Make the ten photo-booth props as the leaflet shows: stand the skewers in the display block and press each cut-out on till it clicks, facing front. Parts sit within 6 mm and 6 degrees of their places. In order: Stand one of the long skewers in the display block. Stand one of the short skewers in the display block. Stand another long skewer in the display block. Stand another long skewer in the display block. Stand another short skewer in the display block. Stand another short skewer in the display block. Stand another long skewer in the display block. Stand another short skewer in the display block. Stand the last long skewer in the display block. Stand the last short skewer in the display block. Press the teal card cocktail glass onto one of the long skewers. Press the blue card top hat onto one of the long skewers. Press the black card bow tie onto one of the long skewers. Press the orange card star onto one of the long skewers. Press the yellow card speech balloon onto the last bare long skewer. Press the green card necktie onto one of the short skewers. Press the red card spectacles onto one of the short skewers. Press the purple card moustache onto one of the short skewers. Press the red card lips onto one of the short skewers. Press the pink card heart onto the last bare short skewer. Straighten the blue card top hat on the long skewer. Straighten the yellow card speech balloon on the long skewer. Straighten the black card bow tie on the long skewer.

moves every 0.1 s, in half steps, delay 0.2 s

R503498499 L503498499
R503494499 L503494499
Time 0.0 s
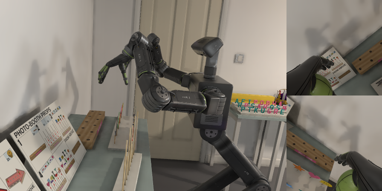C514 R490555642499600500400499503096t515488623i521606624m504606625r487607622l472604602e538559693 L470556537501600500600499497096t515512623i521394624m504394625r487393622l472396602e518558485

R503484499e500486500 L503484499e500486500
R503470499e500472500 L503470499e500472500
R503458499e498462499 L503458499e500462500
R503448499e497454496 L503450499e498454504
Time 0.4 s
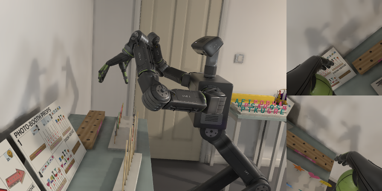C514 R490553642499600500400499503096t515488623i521606624m504606625r487607622l472604602e537557693 L470553537501600500600499497096t515512623i521394624m504394625r487393622l472396602e518557485

R501448498e497454496 L501448498e498454504
R501452498e499456497 L503452499e499456502
R503460499e500462500 L503460499e500462500
R503464499e500466500 L503464499e500466500
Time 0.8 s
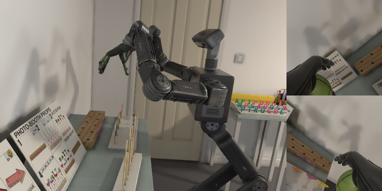C514 R490542642499600500400499503096t515488623i521606624m504606625r487607622l472604602e537548693 L470543537501600500600499497096t515512623i521394624m504394625r487393622l472396602e518547486

R503464499e500468500 L503464499e500466500
R503464499e500468500 L503464499e500468500
R504466497e500468500 L503466499e500468500
R503466499e500468500 L503468499e500470500
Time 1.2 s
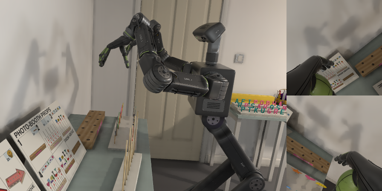C514 R490534642499600500400499503096t515488623i521606624m504606625r487607622l472604602e537539693 L470535537501600500600499497096t515512623i521394624m504394625r487393622l472396602e518539486

R503468499e500470500 L504468497e500472500
R503470499e498472499 L504470497e500472500
R503470499e498472499 L503470499e498472499
R503464499e500466500 L503464499e498466499
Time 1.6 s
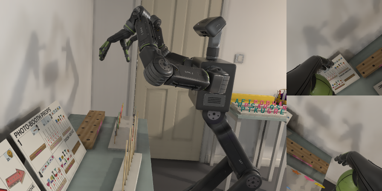C514 R490527642500600500400500503096t515488623i521606624m504606625r487607622l472604602e537532693 L471528537501600500600499497096t515512623i521394624m504394625r487393622l472396602e518532486

R503464499e501464503 L503464499e501464498
R503474499e503472504 L503474499e502474496
hold
hold
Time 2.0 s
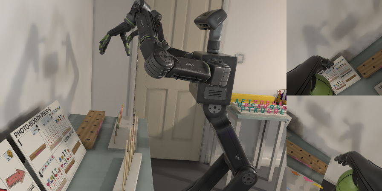C514 R490520642499600500400499503096t515488623i521606624m504606625r487607622l472604602e537525693 L470521537501600500600499497096t515512623i521394624m504394625r487393622l472396602e518524486

hold
hold
hold
hold
Ri499500500m500493500r500499500
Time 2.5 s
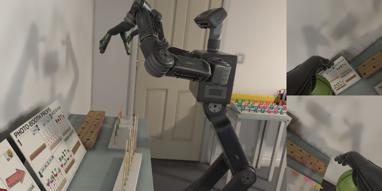C514 R490520642499600500400499503096t515488623i521606624m504606625r487607622l472604602e538524693 L470521537501600500600499497096t515512623i521394624m504394625r487393622l472396602e518523485

Ri497500500m500467494r500480501l501492504
Ri495500500m501445473r501448487l503463506
Ri495500500m502449457r502437457l507439486
Rm502472461r502458447l506446460
Rm501491478r502486460l505473456
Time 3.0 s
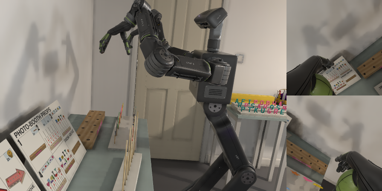C514 R490520642499600500400499503086t515488623i518605624m504572618r488582622l473592608e538524693 L470521537501600500600499497096t515512623i521394624m504394625r487393622l472396602e518523485

Rm500497491r501499487l501496474
Rm500499494r500500498l500500491
Rt500505502i500491502m500500496r500500497l500501494
Ri500490502
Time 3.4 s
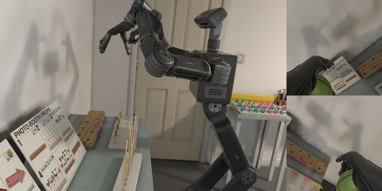C514 R490520642499600500400499503071t515488623i515605624m506543578r490540569l479539564e538524693 L470521537501600500600499497096t515512623i521394624m504394625r487393622l472396602e518523485

Rt500505501i500491501e504492502
Rt500505500i500495500
Ri500496500
Ri500495500
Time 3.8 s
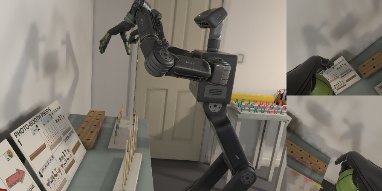C514 R490520642500600500400500503061t515493624i515595626m506543574r490540566l479539559e538523694 L470521537501600500600499497096t515512623i521394624m504394625r487393622l472396602e518523485

Rt500503500i500495500
Rt500505500i500496500
Rt500506500i500495500
Ri500495500
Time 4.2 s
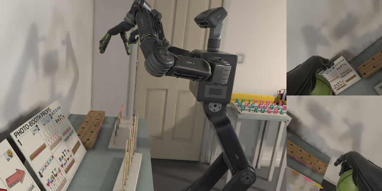C514 R490520642500600500400500503055t515497624i515590625m506543574r490540566l479539559e538523694 L470521537501600500600499497096t515512623i521394624m504394625r487393622l472396602e518523485

Rt500505500i500495500
Rt500505500i500495500
Rt500505500i500495500
Rt500505500i500495500
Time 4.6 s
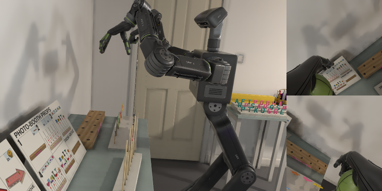C514 R490520642499600500400499503044t515504624i515583625m506543574r490540566l479539559e538523694 L470521537501600500600499497096t515512623i521394624m504394625r487393622l472396602e518523485

Rt500504500i500495500
Rt500504500i500495500
Rt500504500i500495500
Rt500504500i500495500
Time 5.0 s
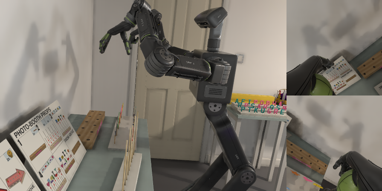C514 R490520642499600500400499503036t515510624i515577626m506543574r490540566l479539559e538523694 L470521537501600500600499497096t515512623i521394624m504394625r487393622l472396602e518523485

Rt500505500i500495500
Rt500505500i500495500
Rt500505500i500495500
Rt500505500i500495500
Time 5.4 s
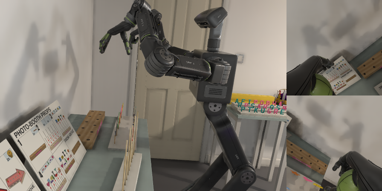C514 R490520642499600500400499503028t515515624i516571626m506543574r490540566l479539559e538523694 L470521537501600500600499497096t515512623i521394624m504394625r487393622l472396602e518523485

Rt500505500i500495500
Rt500505500i500494500
Rt500505500i500494500
Rt500505500i500494500
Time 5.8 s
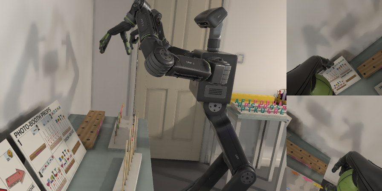C514 R490520642499600500400499503020t515520624i516566626m506543574r490540566l479539559e538523694 L470521537501600500600499497096t515512623i521394624m504394625r487393622l472396602e518523485

Rt499505500i500494500
Rt499505500i500495500
Rt499505500
Rt500505500
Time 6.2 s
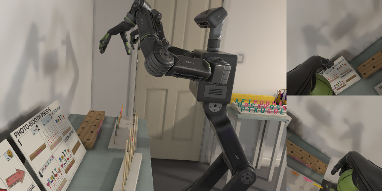C514 R490520642499600500400499503009t515526624i516558626m506543574r490540566l479539559e538523694 L470521537501600500600499497096t515512623i521394624m504394625r487393622l472396602e518523485

Rt500505500
Rt500505500
Rt500505500
Rt500501499i500498499
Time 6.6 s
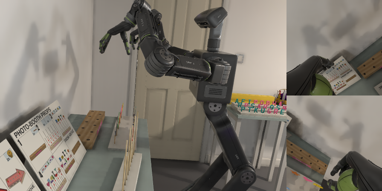C514 R490520642499600500400499503003t515532624i516556626m506543574r490540566l479539559e538523694 L470521537501600500600499497096t515512623i521394624m504394625r487393622l472396602e518523485

Rt501505498i501494498m500500499r500500499l500500499
Rt500503500i500500499m500501500r500500501l500499500
Rt500502501i500502501r500500501
Rr500500501
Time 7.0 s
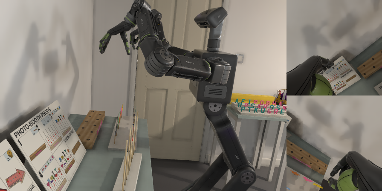C514 R490520642499600500400499503000t515537623i517553625m506543574r490540565l479539559e538523694 L470521537501600500600499497096t515512623i521394624m504394625r487393622l472396602e518523485

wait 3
R505496498
hold
R505496498
hold
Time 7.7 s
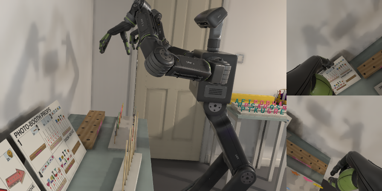C514 R490520642500600500400500503000t515538625i516556626m506544574r490540566l478539560e538523694 L470521537501600500600499497096t515512623i521394624m504394625r487393622l472396602e518523485

hold
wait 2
L503502499501502498500
L502510496502506496500
L502518496503510495500
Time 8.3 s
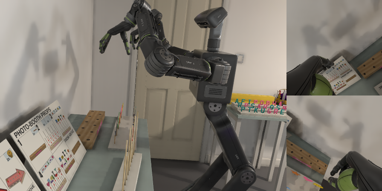C514 R491520642499600500400499503000t515538625i516556626m506544574r490540566l478539560e539522694 L470521537501600500600499497096t515512623i521394624m504394625r487393622l472396602e518523485

L505524496505514491500
L506532494506518489500e503534490
L504538493508520489500e503542490
L506544494511524488500e505544487
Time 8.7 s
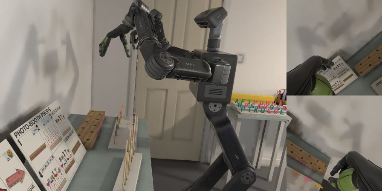C514 R491520642499600500400499503000t515538625i516556626m506544574r490540566l478539560e539522694 L471525537506600502599495490096t515512623i521394624m504394625r487393622l472396602e518526484

L509548491514528487500e512548482
L511552488517530486500e514554483
L514554487518530487500e520558479
L516556483521532491500e522556480
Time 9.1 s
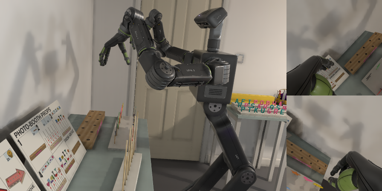C514 R491520642499600500400499503000t515538625i516556626m506544574r490540566l478539560e538523694 L472535536516598508595487471096t515512623i521394624m504394625r487393622l472396602e520536480

L518554483524532493500e531562476
L520554479526530494500e536560476
L522552476529530497500
L522550471531526501500
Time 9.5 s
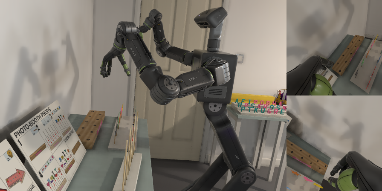C514 R491520642499600500400499503000t515538625i516556626m506544574r490540566l478539560e539523694 L475547533526595518584487447096t515512623i521394624m504394625r487393622l472396602e525549475

L524546468534522505500
L524542463534520509500
L524540460535516512500
L523534458533510515500e565536471
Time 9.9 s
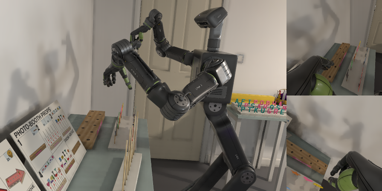C514 R491520642499600500400499503000t515538625i516556626m506544574r490540566l478539560e539522694 L480558528531589534571502430096t515512623i521394624m504394625r487393622l472396602e536561469

L523528453531506519500e569526469
L522522451529502522500e567520472
L519518449526498523500e567514477
R502498501 L517514448522494523500e567506477
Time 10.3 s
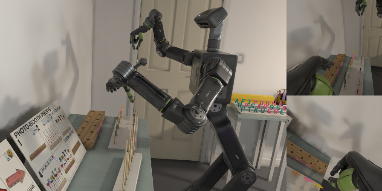C514 R491520642499600500400499503000t515538625i516556626m506544574r490540566l478539560e538523694 L484565520526582551564525427096t515512623i521394624m504394625r487393622l472396602e551569463

L515510447518490526500e562498477
L513506446515488526500e560494478
L510500444511486526500e556488480
L508498447507484524500e551482482
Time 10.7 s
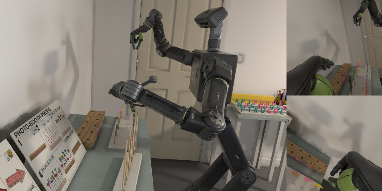C514 R491520642499600500400499503000t515538625i516556626m506544574r490540566l478539560e538522694 L487568508507574567558552437096t515512623i521394624m504394625r487393622l472396602e566571457

L504494450505484525500e546476482
L503492452503484524500e541476483
L501492455499484522500e534476487
L499490459496484520500e529474488
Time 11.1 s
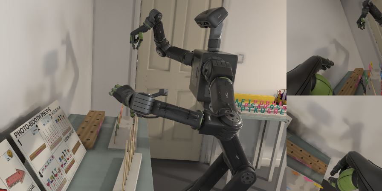C514 R491519642499600500400499503000t515538625i516556626m506544574r490540566l478539560e538522694 L487568497487569572554566447096t515512623i521394624m504394625r487393622l472396602e578567453

L498488462497486519500e525472488
L496490466496486516500e520472488
L496490470494486515500e516476491
L496490478495488513500e513480493
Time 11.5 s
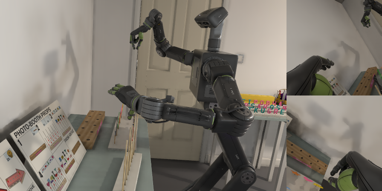C514 R491519642499600500400499503000t515538625i516556626m506544574r490540566l478539560e538522694 L486566487467565568548574453096t515512623i521394624m504394625r487393622l472396602e585562450

L497490480494490511500e508478493
L495492484495492509500e506480494
L496492486496494507500e503484495
L499494490497496505500e502488496
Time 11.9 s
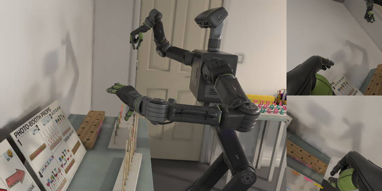C514 R491519642499600500400499503000t515538625i516556626m506544574r490540566l478539560e538522694 L484564480453563562544578454096t515512623i521394624m504394625r487393622l472396602e588557449

L500494496498496504500e503494499
L501496498e503496499
hold
hold
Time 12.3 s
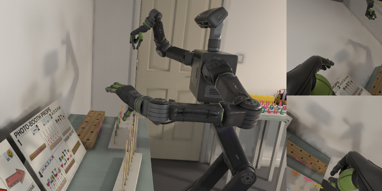C514 R491519642499600500400499503000t515538625i516556626m506544574r490540566l478539560e538522694 L483563477448562558542578454096t515512623i521394624m504394625r487393622l472396602e589554448

hold
hold
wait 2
L503494504
L504494505
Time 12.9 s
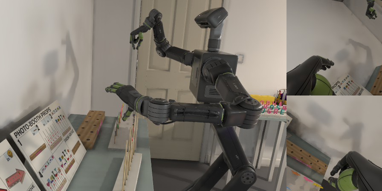C514 R491519642499600500400499503000t515538625i516556626m506544574r490540566l478539560e538523694 L483564477447562558542578455096t515512623i521394624m504394625r487393622l472396602e589554448

hold
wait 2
Rt500494500m500496503
Rm500500506
Rm500500507
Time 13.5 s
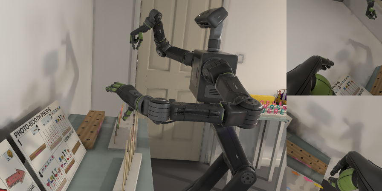C514 R491519642499600500400499503000t515538625i516556626m506544574r490540566l478539560e538523694 L483563477447562558542578455096t515512623i521394624m504394625r487393622l472396602e590554448

Rm500501507
Rm500500506
Rm500499505
Rm500499505
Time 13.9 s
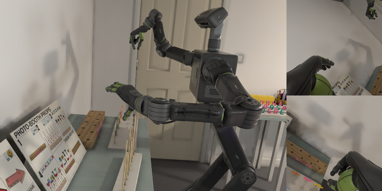C514 R491520642499600500400499503002t515532625i516556626m506543582r490540566l478539560e538523694 L483563477447562558542578455096t515512623i521394624m504394625r487393622l472396602e589554448

Rm500499505
Rm500499505
Rm500499505
Rm500500505
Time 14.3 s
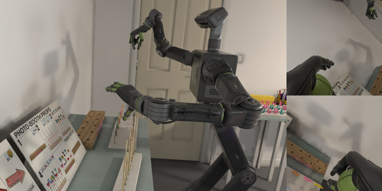C514 R491520642499600500400499503002t515532625i516556626m506542588r490540566l478539560e538523694 L483563477447562558542578455096t515512623i521394624m504394625r487393622l472396602e589554448

Rm500500505
Rm500500505
Rm499500505
R503498504m499500505
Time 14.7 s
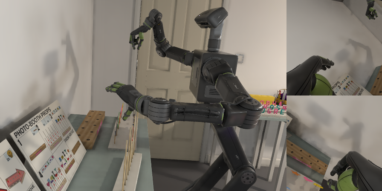C514 R491520642499600500400499503001t515532625i516556626m506541595r490540566l478539560e538523694 L483563477447562558542578455096t515512623i521394624m504394625r487393622l472396602e589554448

R503498506m500501505
Rm500501505
R503500504m500501505
Rm500501505
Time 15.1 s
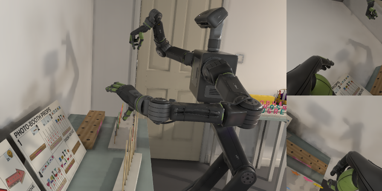C514 R491519642499600500400499503001t515532625i516556626m505541601r490540566l478539560e538523694 L483563477447562558542578455096t515512623i521394624m504394625r487393622l472396602e589554448

Rm500502505
Rm500502505 L502496501
R503500499497500501500m500502505
R501502494495498502500m500502505
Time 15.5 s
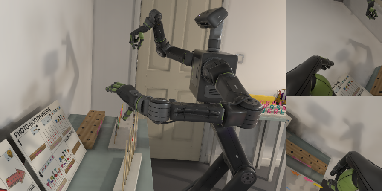C514 R491520642499600500400499503002t515532625i516556626m505543608r490540566l478539560e539523694 L483563477447562558542578455096t515512623i521394624m504394625r487393622l472396602e589554448

R499504488490498501500m500503505e504504505
R500508484486498501500m500504505e509508509
R501510478481496501500m499504505e510510510
R502510471475496500500m499504505e510512510
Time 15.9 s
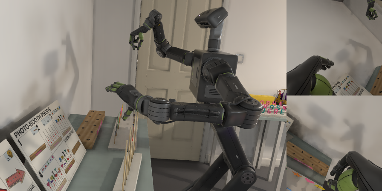C514 R490520640499600496400499502003t515532625i517556626m505544614r490540566l478539560e539523694 L483563477447562558542578455096t515512623i521394624m504394625r487393622l472396602e589554448

R503510465470496500500m499503504e515516515
R506510460466496500500m500502503e514516512
R508510456461496497500e516520513
R511506454456496497500e521520516
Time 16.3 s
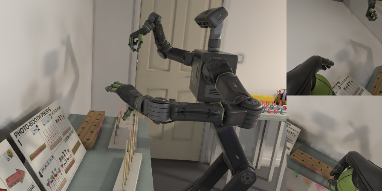C514 R490523633499598478400499499006t515532625i516556626m504549620r490540566l478539560e541526697 L483563477447562558542578455096t515512623i521394624m504394625r487393622l472396602e589554448

R518502450452498492500e523520517
R523496449447498489500e526524519
R525490450441498487500e530524521
R528482452439500483500e533520520
